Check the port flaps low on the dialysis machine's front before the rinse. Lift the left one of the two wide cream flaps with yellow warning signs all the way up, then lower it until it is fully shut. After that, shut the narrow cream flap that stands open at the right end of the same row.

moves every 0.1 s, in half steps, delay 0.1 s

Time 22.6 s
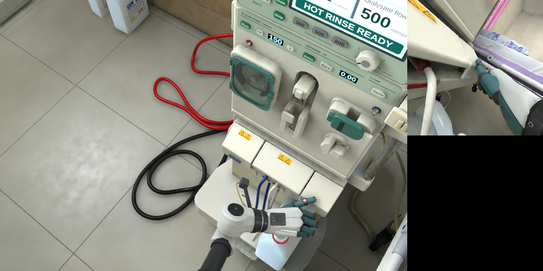C561 R557785334561579506579439492000t558605569i522555582m505556586r490550580l470544566e475730268

Rt508484518
R503528490t512480520i500504507m500504508r503507508l493508511
R500510484t509481521i500524522m499525524r505528525l492520523
R495490478t510480521i500519518m498524521r505525522l491521521
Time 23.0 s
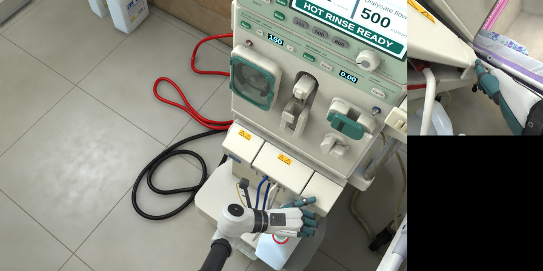C561 R557784334562579507579439492000t559603570i522558588m504559593r488554587l470550575e476730266

R487474476t509479520i501513509m500514510r504517511l496514510
R481460476t510482515i501508503m501507503r502507502l501507503
R466452476t508485511r502505501l502503501
R455448480494502501500t509487507r501504501l503501501
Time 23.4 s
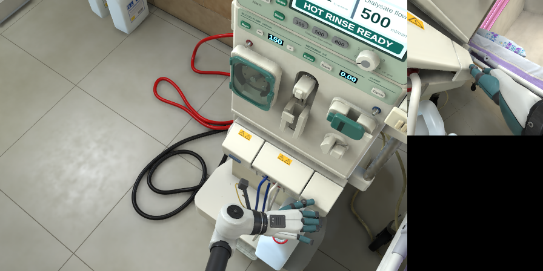C561 R555779329559581504581441494000t567586589i523578604m506582611r493576605l463568591e482728255

R443452484t500505495
R438462486500500498500t497512490l502500500
R436474491500500498500t495513489
R434482491t494509493l501500500
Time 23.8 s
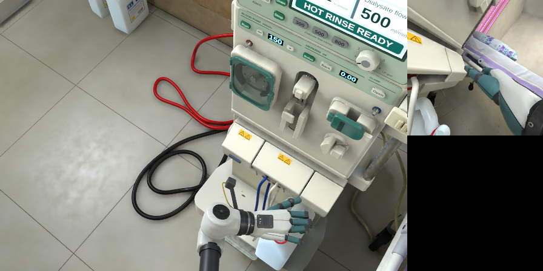C561 R544771327559580503580441494000t569589585i523581605m506584611r493578606l466569591e483728248

R434486493502500498500l501500500
R437488495502500498500
R437490495501500496500l501500500
R443492496
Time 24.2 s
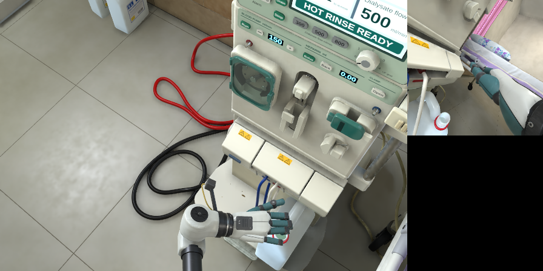C561 R531768326561579503579440493000t565595580i523581605m506584611r493578606l467569591e477732246

R463494497
hold
R498496498
hold
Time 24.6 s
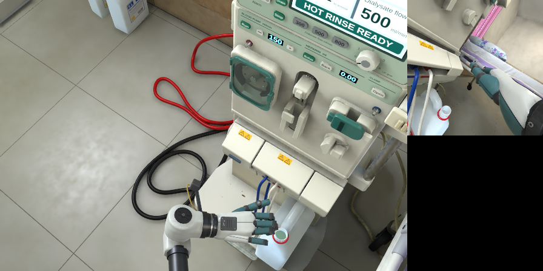C561 R525768325561579503579439493000t564595580i523581605m506584611r493578606l468569591e475734245

hold
hold
hold
hold
